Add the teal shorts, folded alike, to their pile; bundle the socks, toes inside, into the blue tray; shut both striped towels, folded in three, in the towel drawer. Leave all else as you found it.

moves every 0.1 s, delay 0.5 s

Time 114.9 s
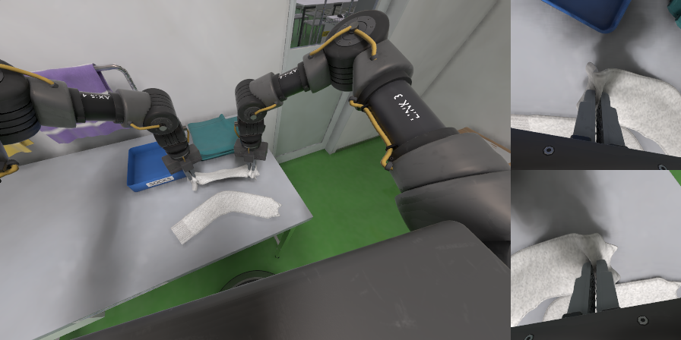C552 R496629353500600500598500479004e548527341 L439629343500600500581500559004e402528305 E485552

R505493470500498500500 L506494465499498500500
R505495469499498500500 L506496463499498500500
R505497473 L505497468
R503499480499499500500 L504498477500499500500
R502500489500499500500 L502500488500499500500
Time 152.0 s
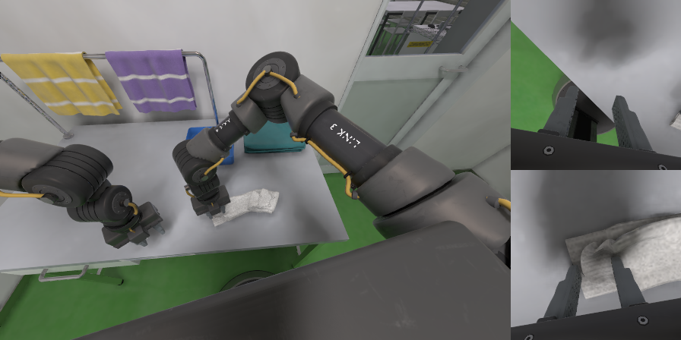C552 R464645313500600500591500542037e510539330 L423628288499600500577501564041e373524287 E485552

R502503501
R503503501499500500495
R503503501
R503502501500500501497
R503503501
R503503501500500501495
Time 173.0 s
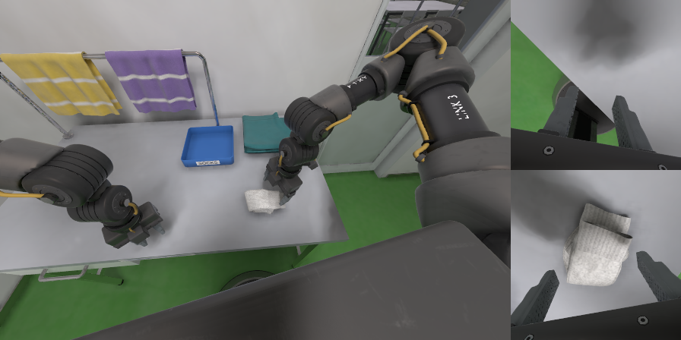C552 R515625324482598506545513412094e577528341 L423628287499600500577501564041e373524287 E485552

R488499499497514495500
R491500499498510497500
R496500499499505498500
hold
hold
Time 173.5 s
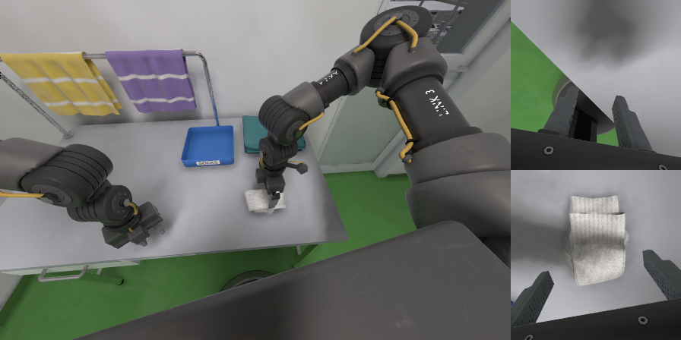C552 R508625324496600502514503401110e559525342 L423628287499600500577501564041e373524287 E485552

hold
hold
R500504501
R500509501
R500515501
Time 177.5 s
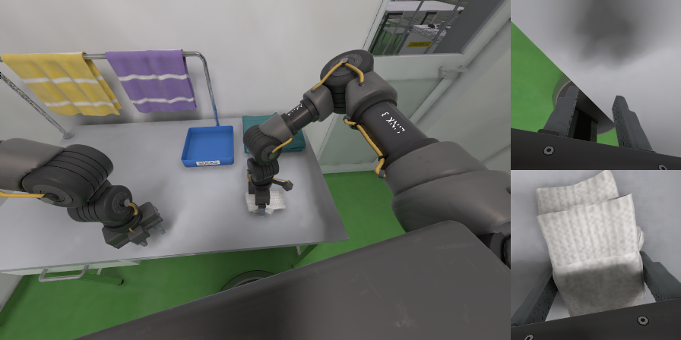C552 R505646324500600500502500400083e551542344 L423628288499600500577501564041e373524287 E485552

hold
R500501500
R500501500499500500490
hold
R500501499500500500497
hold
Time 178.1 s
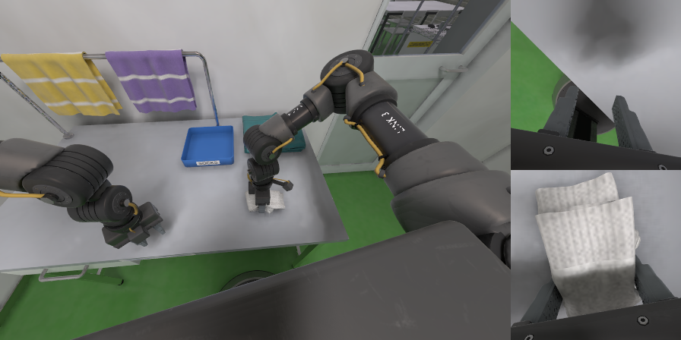C552 R505646324500600500502500400071e551542344 L423628288499600500577501564041e373524287 E485552

R500501499500499500492
hold
R501501500499500500500
hold
R500501500499500500493
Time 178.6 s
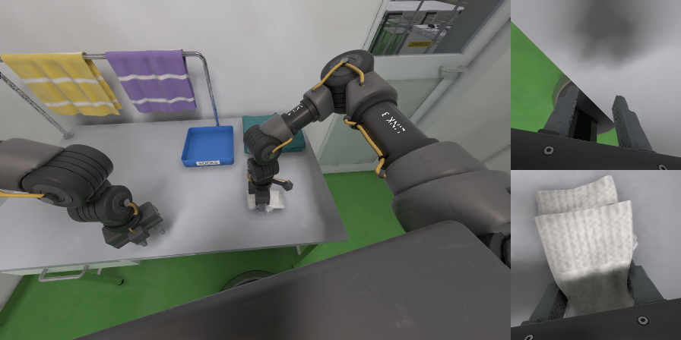C552 R505646324500600500502500400058e551542344 L423628287499600500577501564041e373524287 E485552

hold
R500501499500500500500
hold
R500501500500500500495
hold
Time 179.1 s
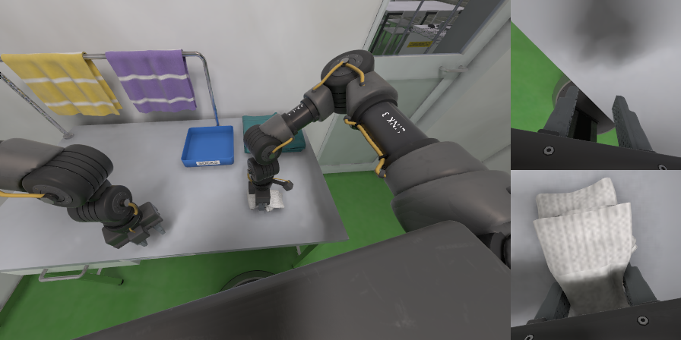C552 R505646324500600500502500400044e552542344 L423628288499600500577501564041e373524287 E485552

hold
hold
hold
hold
R500501500500500500493
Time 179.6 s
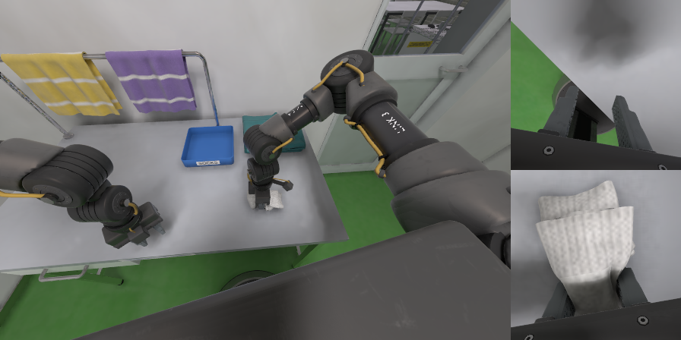C552 R505646324500600500502500400040e552542344 L423628288499600500577501564041e373524287 E485552

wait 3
R500501499499500500493
hold
hold
R501501500
hold
hold
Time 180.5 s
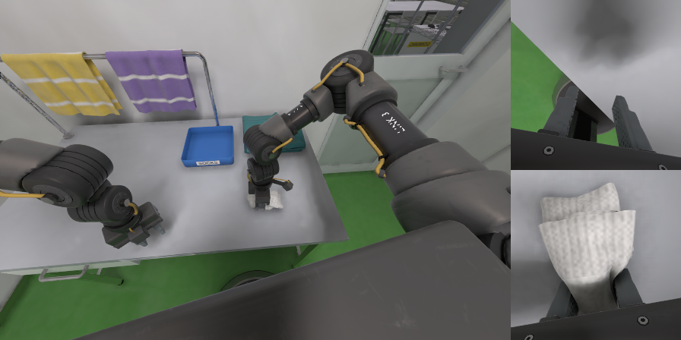C552 R505646324500600500502500400028e551542344 L423628288499600500577501564041e373524287 E485552

hold
R500500500
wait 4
R500496500
R500491500
R500485501
R500481501
R499478500
R499478500
R500478501501500500500
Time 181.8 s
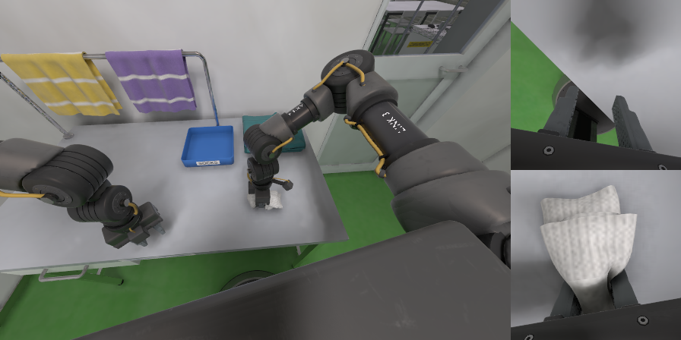C552 R505645324500600499502499400028e552541344 L423628287499600500577501564041e373524287 E485552

R500479500
R500479500
R500480500
R499483501
R499488501e500487497
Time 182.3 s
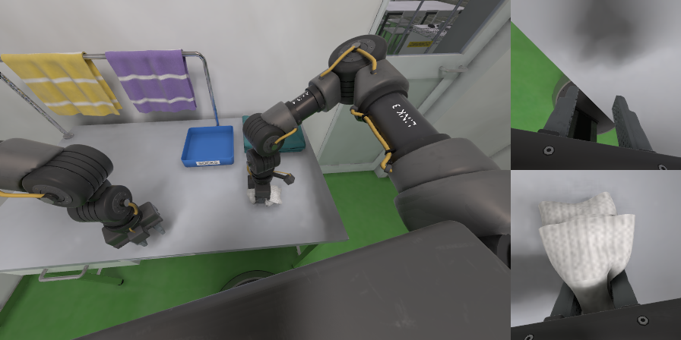C552 R505635325500600500502500400028e554533343 L423628288499600500577501564041e373524287 E485552

R500494500
hold
hold
hold
hold
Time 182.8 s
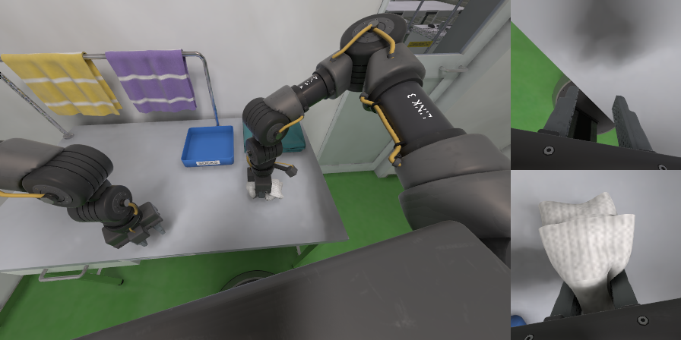C552 R505627325500600500502500400028e555527342 L423628288499600500577501564041e373524287 E485552

hold
B500500503
B500500512
B500500526
L499500499 B500500541
R498499499 B500500553
B500500563
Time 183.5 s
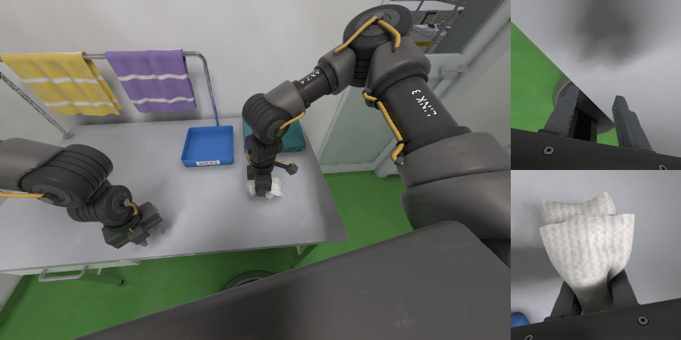C552 R505625325500600500502500400028e555525341 L423628287499600500577501564041e373524287 E485552

R498499500 L499500499 B500500570
B500500575
B500500577
B500500578
B500500574
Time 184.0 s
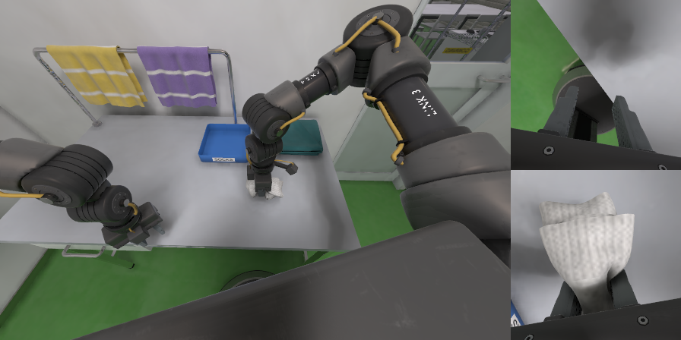C552 R504625325500600500502500400028e555525341 L423628287499600500577501564041e373524287 E485552

B500500569
B500500559
B500500548
R502500500 B500500536
B500500523
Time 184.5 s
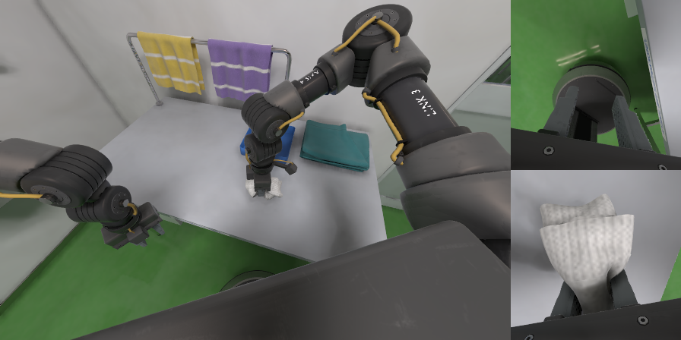C552 R504625325500600500502500400028e554525341 L423628287499600500577501564041e373524287 E485552

L501500501
R502500500 L502500501
hold
hold
hold
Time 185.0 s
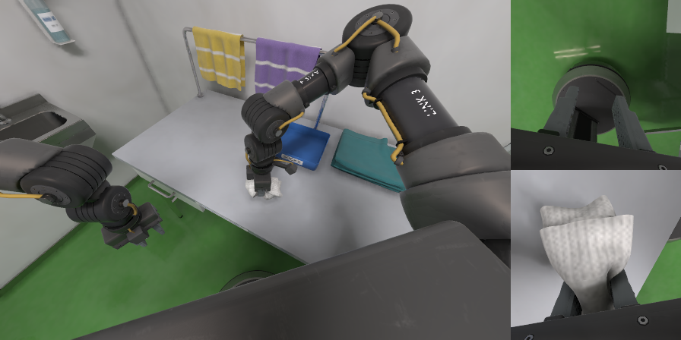C552 R504625325500600500502500400028e556525341 L423628287500600500577500564041e374524288 E485552

hold
R503498506500498500500
R508497514500495500500
R513495523500492500500
R516494527500490500500
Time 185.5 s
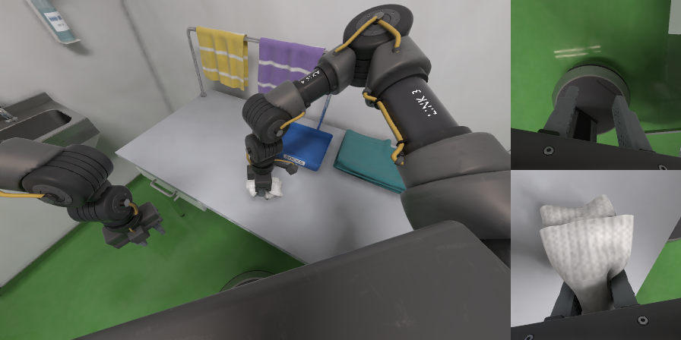C552 R505625325500600500502500400027e555525341 L423628287499600500577501564041e373524287 E485552

R517494530500489500500
R518494530500489500500
R518495530500489500500
R518495530500490500500
R518496530500490500500
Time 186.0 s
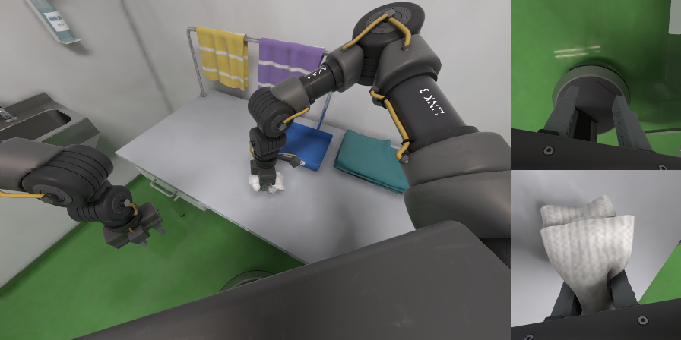C552 R508624331500600500510500400027e559524341 L423628287499600500577501564041e373524287 E485552

R519496530501489500500e514495497
R519497529501489500500e512495497
R519497529500489500500e510496497
R519498529500489500500
R520499529500489500500
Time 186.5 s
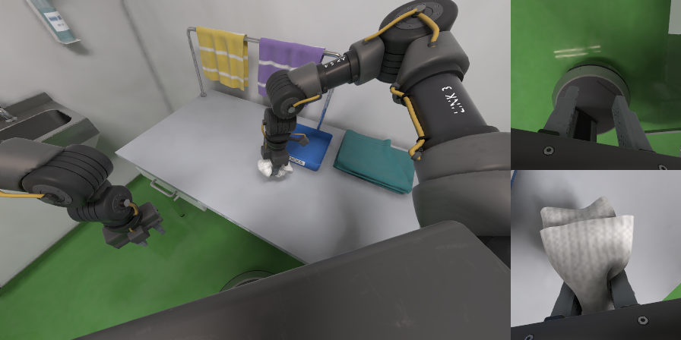C552 R518621347500600500529500404027e572523340 L423628287499600500577501564041e373524287 E485552

R520499529501488500500
R521500530501488500500e509509501
R521500530500487500500
R523501529500487499500
R524501530501486499500e505508501
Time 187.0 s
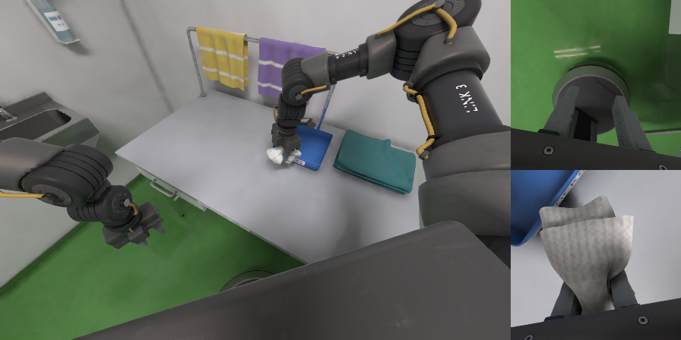C552 R526620360500600500545500411027e576521339 L423628287499600500577501564041e373524287 E485552

R523501530501486500500e504511502
R523502530500487500500
R522503529500487500500
R520503527501487500500e497510503
R519504526501486500500e497512503
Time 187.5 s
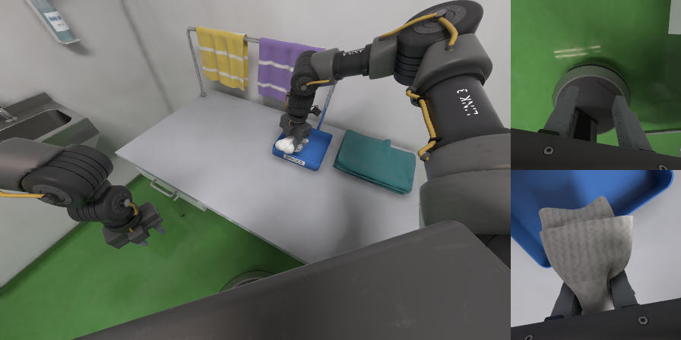C552 R538620375500600500565500424027e581524339 L423628287499600500577501564041e373524287 E485552

R518506524501488500500e494514504
R517510523500490500500e489516505
R513519519500493500500e490520505
R509528515e490525505
R505533508501498499500e493531504
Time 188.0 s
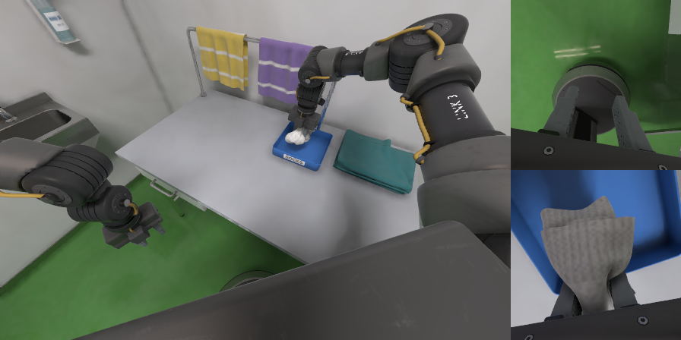C552 R549622389500600500580500441027e580530340 L423628287499600500577501564041e373524287 E485552

R503533503e495529502
R501527500e498521502
R500521500e497513501
R500511500
hold
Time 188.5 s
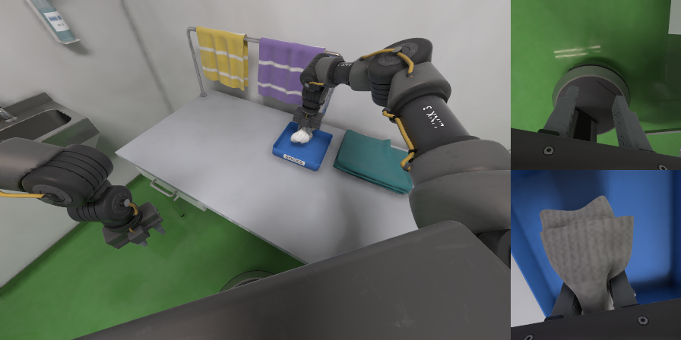C552 R555631397500600500586500450027e575540343 L423628287499600500577501564041e373524287 E485552

hold
hold
hold
hold
hold
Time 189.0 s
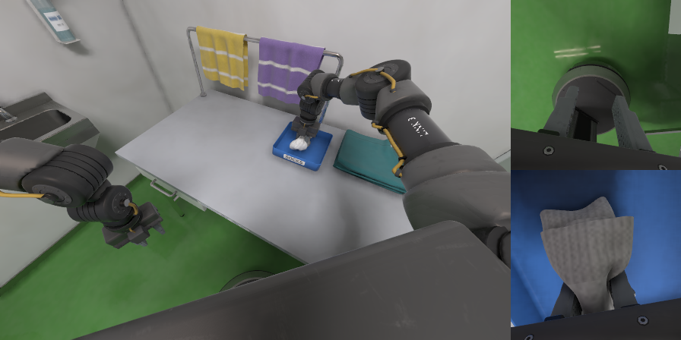C552 R555641398500600500587500450027e574547343 L423628287499600500577501564041e373524287 E485552

hold
R500502500
R500504500
R500506500
R500506500500500501500
R500506500
R500505500
hold
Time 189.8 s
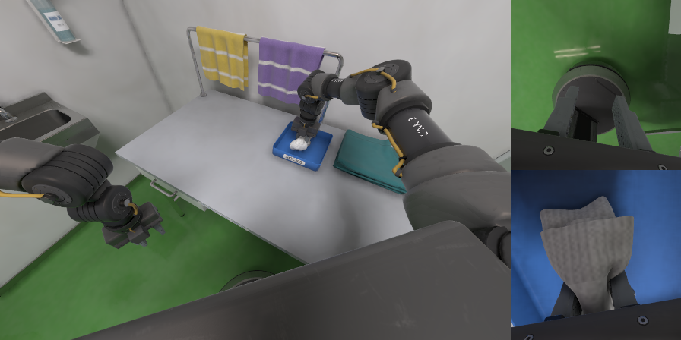C552 R555641398500600500587500450027e574547343 L423628287499600500577501564041e373524287 E485552

R500502499
hold
hold
hold
R500500500500500500540
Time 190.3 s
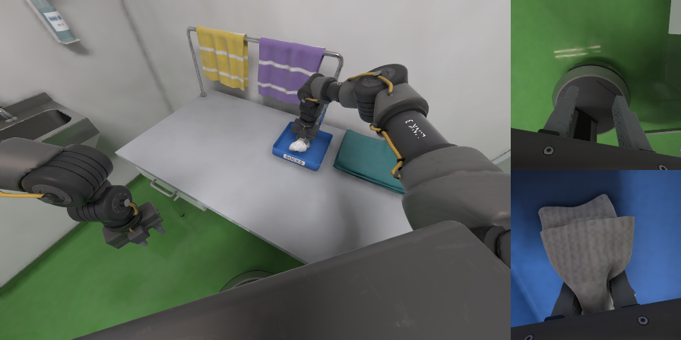C552 R555644398499600500587501450027e574549343 L423628287499600500577501564041e373524287 E485552

R500500500500500500540
R500500500500500500540
R500500500500500500533
hold
R500500500
R500500500500499500540
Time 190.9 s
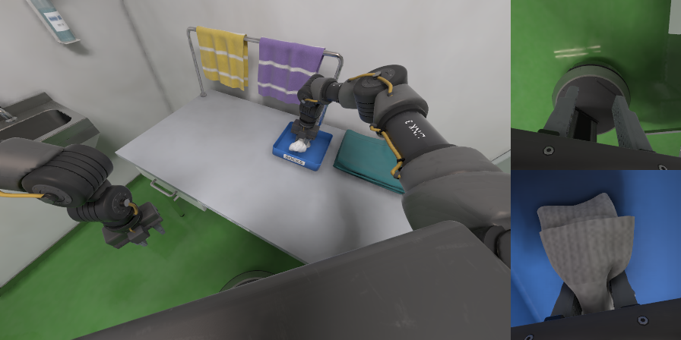C552 R555644398499600500587501450027e574549343 L423628287499600500577501564041e373524287 E485552

hold
R500500500500500500500
hold
hold
hold
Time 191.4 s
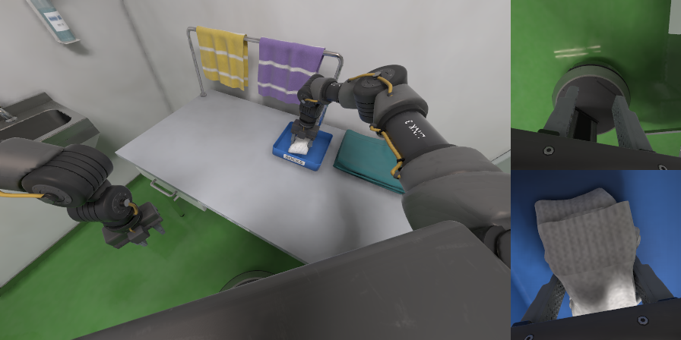C552 R555644398499600500586501450070e574549343 L423628287499600500577501564041e373524287 E485552

R500493500
R500486500
R500478500
R500474500
R500471500
R500472500499500500500
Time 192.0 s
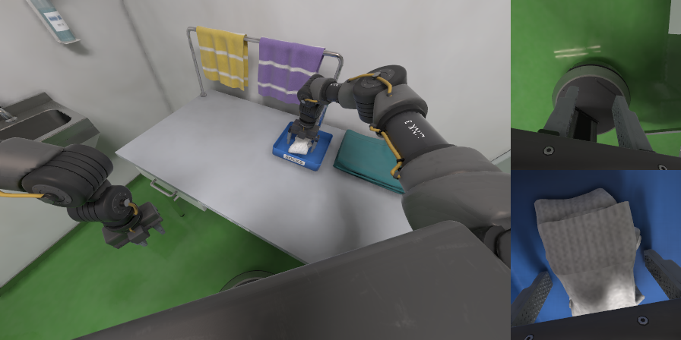C552 R555644398500600500587501450110e574549343 L423628287499600500577501564041e373524287 E485552

R500473498
R499473498
R497473494
R496474491
R495479491
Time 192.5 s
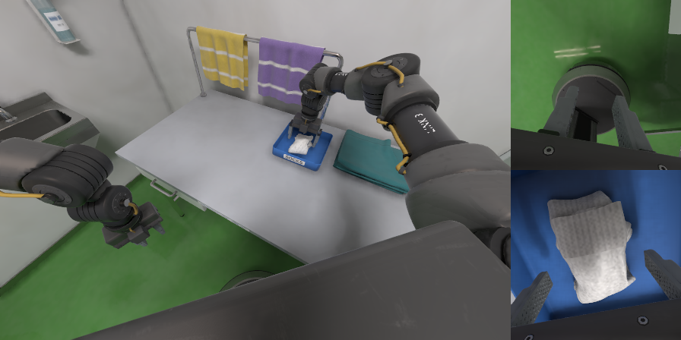C552 R555633398499600500587501450110e576541343 L423628287499600500577501564041e373524287 E485552

R496485492
R498493495
R499497498
hold
hold
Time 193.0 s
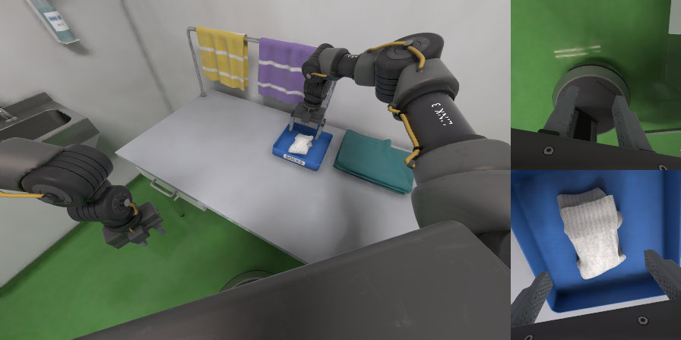C552 R554620395499600500587500450110e579532341 L423628287499600500577501564041e373524287 E485552

hold
B500500503
B501500511
B503500522
R498500500 B505500534
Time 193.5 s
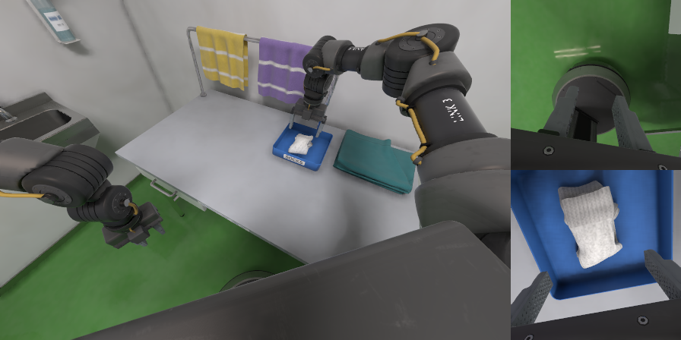C552 R553617394499600499587500450110e580531341 L423628287499600500577501564041e373524287 E485552

B506500545
R497500501 B507500556
L499500499 B508500564
B510501571
L499500499 B510501576
